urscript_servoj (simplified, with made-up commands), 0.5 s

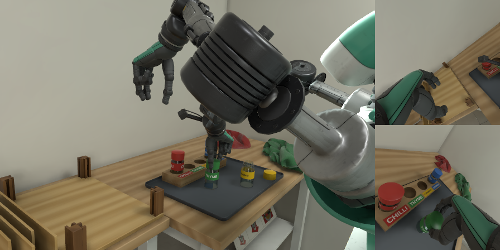R joints 121 12 -116 90 -88 101 -35, 505 -66 93, 1 0 -100, 26 -96 0, 36, tips 14 19 124, 23 70 124, 5 69 123, -10 42 56, -22 42 51. L joints 151 54 -112 102 97 -79 45, 511 218 338, 0 1 -100, -100 1 0, 52, tips 15 -13 125, 24 -80 125, 6 -80 125, -10 -41 66, -21 -39 59. Torso joints 227. Base. Camera 7 745 449, 59 -77 -24, -79 -61 5
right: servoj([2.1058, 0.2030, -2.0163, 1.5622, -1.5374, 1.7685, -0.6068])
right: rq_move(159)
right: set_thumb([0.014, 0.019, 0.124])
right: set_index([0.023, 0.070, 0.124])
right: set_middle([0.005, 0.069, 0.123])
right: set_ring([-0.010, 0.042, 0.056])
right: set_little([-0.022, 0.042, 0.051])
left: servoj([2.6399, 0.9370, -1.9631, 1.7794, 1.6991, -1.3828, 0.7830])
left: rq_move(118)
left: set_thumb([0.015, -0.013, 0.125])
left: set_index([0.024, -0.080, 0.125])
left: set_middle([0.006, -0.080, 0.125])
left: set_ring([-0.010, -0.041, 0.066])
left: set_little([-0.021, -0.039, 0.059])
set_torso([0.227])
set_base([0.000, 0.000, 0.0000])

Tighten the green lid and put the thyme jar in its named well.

right: servoj([1.9141, 0.0690, -1.9699, 1.0311, -1.1331, 2.0124, 0.0899])
right: rq_move(197)
right: set_thumb([0.019, 0.063, 0.107])
right: set_index([0.021, 0.049, 0.118])
right: set_middle([0.005, 0.050, 0.116])
left: servoj([2.6374, 0.9281, -1.9619, 1.7690, 1.7019, -1.3825, 0.7808])
left: rq_move(117)
left: set_little([-0.020, -0.038, 0.059])
set_torso([0.226])
set_base([0.000, 0.000, -0.0001])
